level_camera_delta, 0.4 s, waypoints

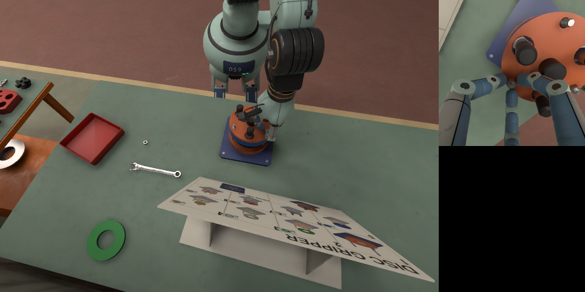R 127 492 316, 0 100 0, 8 0 100, 17, tips 0 -17 146, 14 9 146, -14 8 146. Base. Camera 614, -2 88 48, 100 2 0

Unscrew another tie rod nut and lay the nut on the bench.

R500498500500533500502t500500500i501500500m499501501
